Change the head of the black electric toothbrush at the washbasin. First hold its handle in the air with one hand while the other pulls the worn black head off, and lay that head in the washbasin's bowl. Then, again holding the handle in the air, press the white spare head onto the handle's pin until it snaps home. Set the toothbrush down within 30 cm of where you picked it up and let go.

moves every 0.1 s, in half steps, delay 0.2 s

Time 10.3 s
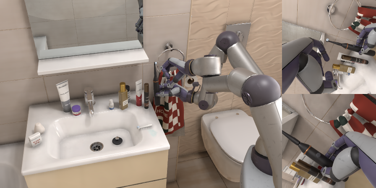C535 R525705545403509477478509597022t517531637i524570638m506570638r487569633 L528670515437577506524527407009t517471613i525427614m505464598r489469588

R520498475486472478500
R520496475487472480500
R520498475487472480500
R518498474488472479500
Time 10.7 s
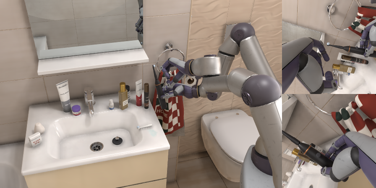C535 R529705538412520456461524589022t517531637i524570638m505570638r487569633 L528670515437577506524527407009t517471613i525427614m505464598r489469588

R519498476488472479500
R517498477487472480500
R517498477487472480500
R516498475487474480500
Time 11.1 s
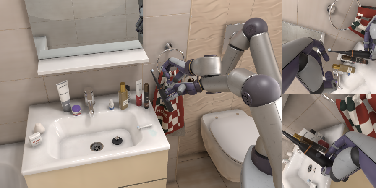C535 R534705532427527437448538577022t517531637i524570638m505570638r487569633 L528670515437577506524527407009t517471613i525427614m506464598r489469588

R516498475487474480500
R516498475488472482500
R516500475488472482500
R515500473485474481500 L500502500
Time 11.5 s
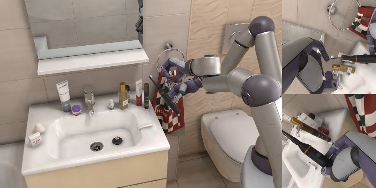C535 R538705526446530421442554561022t517531637i524570638m505570638r487569633 L528670515437577506524527407009t517471613i525427614m506464598r489469588

R513500474485474481500 L499512503
R513500474487474484500 L497528504
R510500481491480487500 L497550506
R507500487492488490500 L495562507
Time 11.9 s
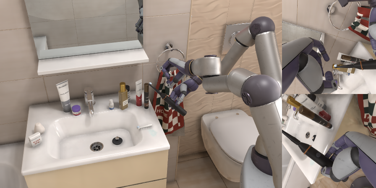C535 R542705520464529411440566546022t517531637i524570638m506570638r487569633 L528671515437577506524527407009t517471613i525427614m506464598r489469588

R503500494495492496500 L495556507
L497538504
L499520503
hold
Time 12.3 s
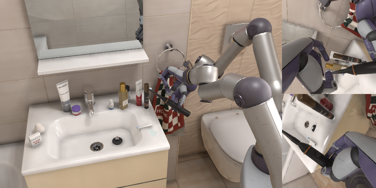C535 R545705517476527407441573536022t517531637i524570638m506570638r487569633 L527683516437577506524527407009t517471613i525427614m506464598r489469588

hold
hold
L497504499
L493510499499502498500
L487520501500502496500
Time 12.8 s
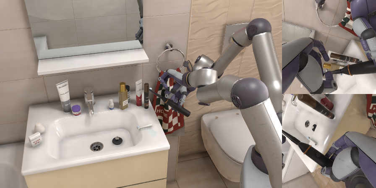C535 R545705517476526407441573535022t517531637i524570638m505570638r487569633 L526685516437577506524527407009t517471613i525427614m506464598r489469588

L480526502500502496500
L479530500498502497500
L479530500498502497500
L484522500500500496500
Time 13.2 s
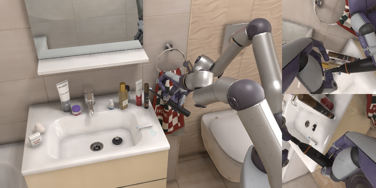C535 R545705517476526407441573535022t517531637i524570638m505570638r487569633 L523690516439579506523525406009t517471613i525427614m505464598r489469588

L491514500500500496500
L496506500
hold
hold
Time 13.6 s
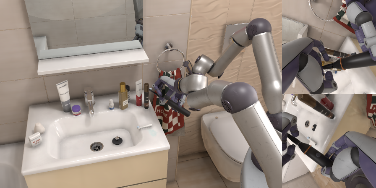C535 R545705517476526407441573535022t517531637i524570638m505570638r487569633 L521694516441581506524524406009t517471613i525427614m505464598r489469588

Lt500498500i500503500
L500500500t500495500i500505500
hold
Li500505500
Lt500498500i500505500
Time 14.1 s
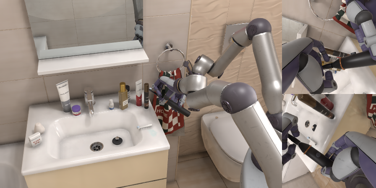C535 R545705517476526407441573535022t517531637i524570638m506570638r487569633 L520694516441581506524524406004t517468613i525431614m506464598r489469588

Rt503543480m500486494 Lt500498500i500505500
Lt500498500i500505500
Lt500497500i500505500
Lt500496500i500505500
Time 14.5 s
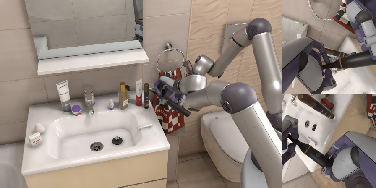C535 R545705517476526407441573535022t517531637i524570638m505570638r487569633 L520694516441581506524524406000t517465613i524437614m506464598r489469588

Lt500498499i500503498
Lt501490494i499509492m500501496r500501496
Lt503483490i499515486m500502495r500502495
Lt503481488i499517485m500502495r500501495
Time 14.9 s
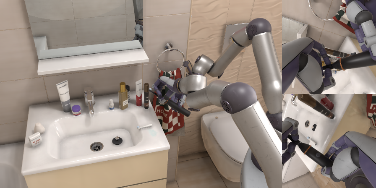C535 R545705517476527407441573535022t517531637i524570638m506570638r487569633 L520694516441581506524524406000t517463613i524439615m505464598r489469588

L498498501t503480488i498519485m500502495r500501495
L494494501i499517488m500502495r500501495
L489490501m500502495r500501495
L484488500t504480487m500501495r500501495
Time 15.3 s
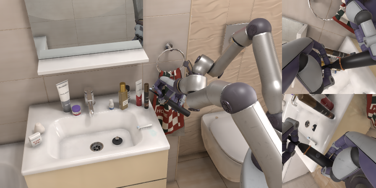C535 R544705517476527407441572536022t517531637i524570638m506570638r487569633 L520694517441581506524524406000t516461613i524442612m505466592r489471581

L484488500m500501495r500501495
L484488500t505481486m500501495r500501495
L480486502t506480485i499518486m500501495r500500495
L478484501
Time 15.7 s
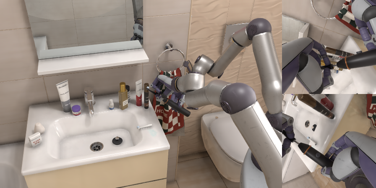C535 R545705517476527407441573536022t517531637i524570638m505570638r487569633 L517692517441581506524524406000t514460614i524442613m505468585r489472575

L480486502m500500496
L484488500
hold
hold
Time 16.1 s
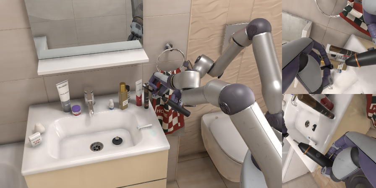C535 R545705517476526407441573535022t517531637i524570638m506570638r487569633 L513689517442581506524524406000t514460614i524442613m505469580r489472571

hold
L494504497501498497500
L484512493502494495500
L473524488501490490500
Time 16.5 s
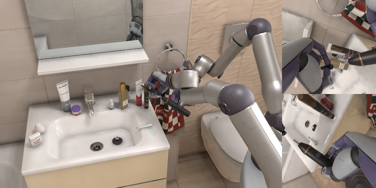C535 R545705517476526407441573535022t517531637i524570638m505570638r487569633 L512689516442581506524524406000t514460614i524442614m505468579r489472571

L463534482503486485500
L451544474504480479500t507479484i499518487r500500499
L445550471505476477500
L441552468505476477500
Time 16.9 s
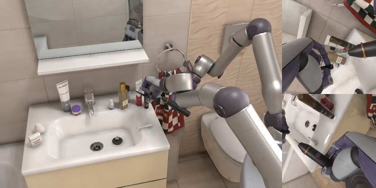C535 R545705517476526407441573536022t517531637i524570638m506570638r487569633 L505696512451587502537523410000t514460614i524442614m505468579r489472571

L439554468505476477500
L439554468504476475500
Ri498473488r500496499 L439554468504476475500
L439554468505474477500
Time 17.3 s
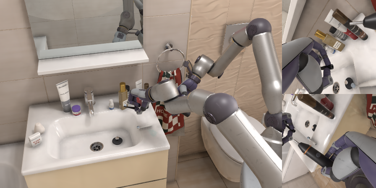C535 R545705517476526407441573536022t517531637i524570638m505570638r487569633 L492708505468595498556517419000t514460614i524442614m505468579r489472570

L441554468505474477500
L445558471504478477500
L449566474504480479500
L455576477504482482500
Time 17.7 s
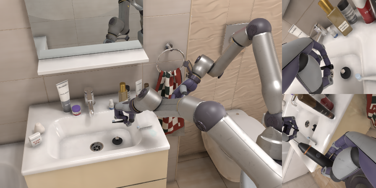C535 R545705517476526407441573536022t517531637i524569638m506570638r487569633 L482719499484599498571510430000t514460614i524442614m506468579r489472570

L464580481502486487500t507479482
L472582486501490490500
L478578489502492495500
L485566494501494497500
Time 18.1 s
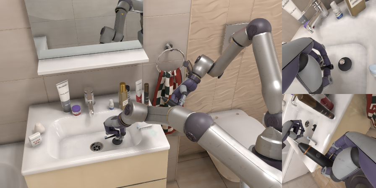C535 R545705517476526407441573536022t517531637i524569638m505570638r487570633 L474735494497600499579502439000t514460614i524442614m505468579r489472570

L492554498501496497500
L495540498
L497524499
L500514500
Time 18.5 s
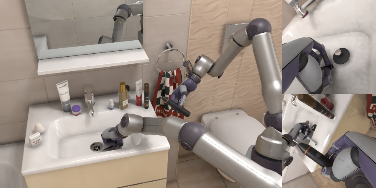C535 R544705517476526407441573536022t517531637i524569638m505570638r487570633 L472749492500600500582500442000t514459614i524442614m505468579r489472570

L500510500t506483487i499514491
Lt502494496i499505497
Lt500501500i500499500
Lt500502500i500499500
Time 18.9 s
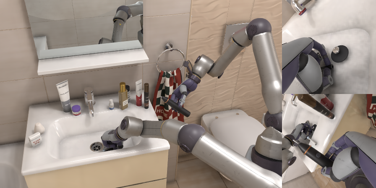C535 R545705517476526407441573535022t517531637i524569638m506570638r487570633 L471751492500600500582500442000t514460615i524442614m505468579r489472570

Lt500502500i500498500
Lt500503501i500498500
Lt501505500i501493500m500500503r500500503
L500504500t502509500i501490500m500498510r500499510
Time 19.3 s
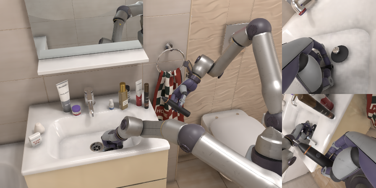C535 R545705517476526407441573535022t517531637i524569638m506570638r487570633 L471751492500600500582500442000t514462614i524440614m505468579r489472570

Lt504508500m500498510r500499512
Lt504507500i500497500m500497510r500498511
Lt504504499m500497510r500498508
Li500501500r500498506
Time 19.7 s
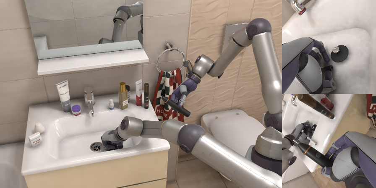C535 R545705517476526407441573535022t517531637i524569638m506570638r487570633 L471752492500600500582500442005t517470613i525430614m505466590r489471582

Lt500499500m500498506
Lt499492498i499506497m500500499r500500499
Lt500486496i499512493m500502495r500501495
L500500500t501484494i499514491
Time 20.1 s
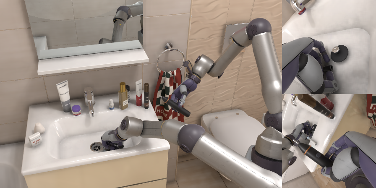C535 R545705517476526407441573535022t517531637i524569638m505570638r487570633 L472752492500600500582500442005t518470612i525432613m505464597r489469587

L500494500t499502500i501494503m500499503r500500503
Rt505543480i498473489r500494498 L500486500t499505501i501490506r500499505
L501478502t498506502i501489507m500498505
L501484502t499503502i500496502
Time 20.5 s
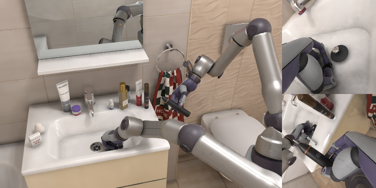C535 R545705517476526407441573535022t517531637i524569638m506570638r487569633 L472751492500600500582500442000t518463611i524436611m505465595r489470586

Lt500500501i500501500
Li500502499
L500498500t500502500i500498499
L503488501
L508474502500502500500i500498500
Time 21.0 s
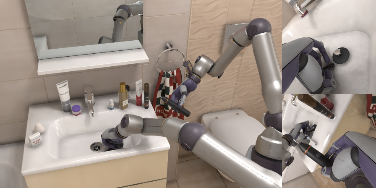C535 R545705517476526407441573535022t517531637i524570638m506570638r487569633 L472749493500600500582500442004t517467613i525430614m506464599r489469588

L515456503500504500500
L520440503500506500500
L527426503500508500500
L537420505499510498500
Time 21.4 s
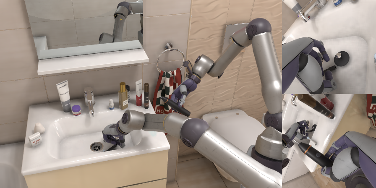C535 R545705517476526407441573535022t517531637i524570638m506570638r487569633 L474742493500600500580500441007t517469613i525428614m505464599r489469588

L548424508499514498500
L560436510500518500500
L574454514500522500500
L582468516499524498500
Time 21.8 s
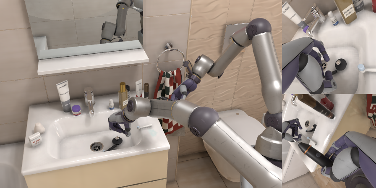C535 R545705517476526406441573535022t517531637i524570638m505570638r487569633 L484724495500600500573501432007t517469613i525428614m505464599r489469588

L577480515499522498500
L566488512499518498500
L550494509499514498500
L531496506500510500500
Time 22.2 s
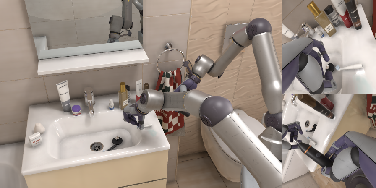C535 R545705517476526406441573535022t517531637i524570638m506570638r487569633 L499718498500600500563500422007t517469613i525428614m505464599r489469588

L515498503
hold
hold
hold
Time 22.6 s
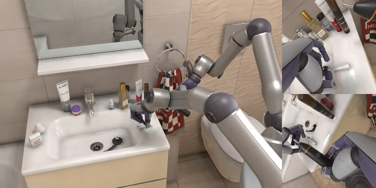C535 R545705517476526407441573535022t517531637i524570638m506570638r487569633 L505718499500600500558500419007t517469613i525428614m506464599r489469588

L504506503500498500500
L511514508500496500500
L521524513500494500500
L527532515500494500500
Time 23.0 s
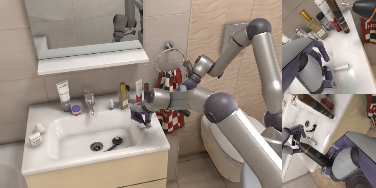C535 R545705517476526407441573535022t517531637i524570638m505570638r487569633 L506719500500600500559500419007t517469613i525428614m505464599r489469588

L523532512502496499500
L516528509
L507522505502498499500
L503520501
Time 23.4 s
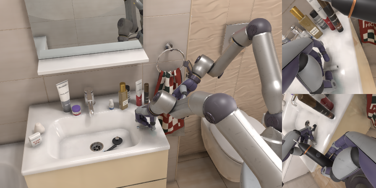C535 R544705517476526407441573535022t517531637i524570638m505570638r487569633 L510725503500600500562500421007t517469613i525428614m505464599r489469588

L500516500
L500512500
hold
Li500499501
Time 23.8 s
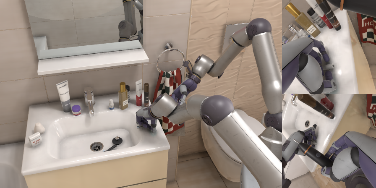C535 R545705517476526407441573535022t517531637i524570638m505570638r487569633 L511728503500600501562501422007t517469612i525429614m506464599r489469588

Lt501501501
Rt503543481
hold
L500506500
L500502500t501498501i500502501
Lt501496501i500504501
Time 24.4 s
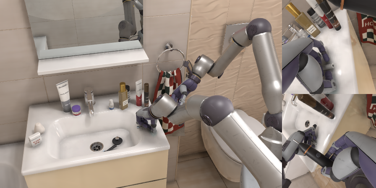C535 R545705517476526407441573535022t517531637i524570638m506570638r487569633 L511728503500600501562501422007t517469612i525429613m505464599r489469588

L500502500
Lt500496500i500505500
Li500505500
Li500505500
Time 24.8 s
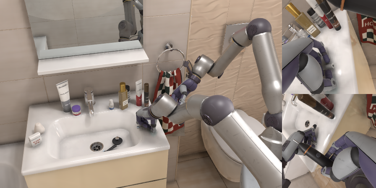C535 R545705517476526407441573535022t517531637i524570638m506570638r487569633 L511728503500600501562500422002t518466613i525432614m505464599r489469588

Lt500498500i500505500
Lt500497500i500504500
Lt500499500i500500501
Lt501494497i500506496m500501498r500501498
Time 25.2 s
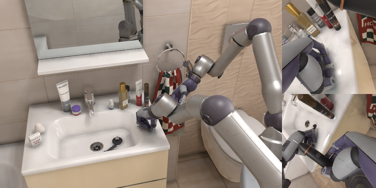C535 R545705517476526407441573535022t517531637i524570638m505570638r487569633 L511728503500600501562500422000t517463613i524439614m506464599r489469588

Lt502487492i499512490m500502495r500502495
Lt503481489i499517486m500502495
Lm500502495r500501495
L500498500t503481489i499516489m500502495r500501495
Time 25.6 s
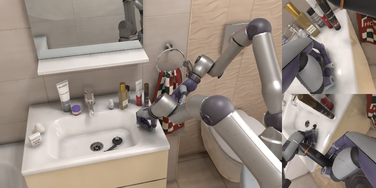C535 R545705517476526407441573535022t517531637i524570638m505570638r487569633 L511728503500600500562500422000t517461612i524440612m505465595r489471585

L500494500t503481488m500502495r500501495
L497484502499502503500m500502495r500501495
L496474505498502505500m500501495r500501495
L491458509499504510500i499517487m500501495r500501495
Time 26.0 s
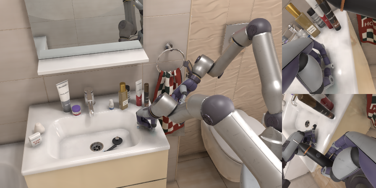C535 R545705517476526407441573535022t517531637i524570638m506570638r487569633 L510727503499600500562500421000t516460613i524441613m505468589r489472578

L486444517500508516500t504481486m500501495r500500495
L484434520499512523500m500501495r500500496
L484430525498514529500
L491430525499516530500m500499497r500500498
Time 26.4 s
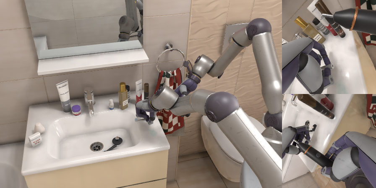C535 R545705517476526407441573535022t517531637i524570638m506570638r487569633 L508717506490600500558505419000t516460614i524441613m506469583r489473573

L497432524499518530500
L505438522497516531500
L513444523497516531500
L519446522500518532500
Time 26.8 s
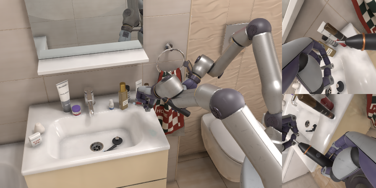C535 R545705517476526407441573535022t517531637i524570638m505570638r487569633 L505702511468595500545515412000t516460614i524441613m506468579r489473570

L520452519500516530500
L521464513499514523500
L522476511499510519500
L523492508500506512500
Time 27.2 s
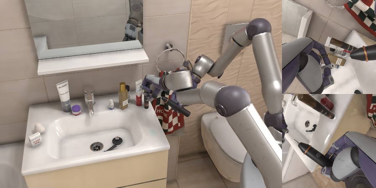C535 R545705517476526407441573535022t517531637i524570638m505570638r487569633 L508691515448585504530523407000t516460614i524441613m506468579r489473570

L521502504499504507500
L516506500
L512506500
hold
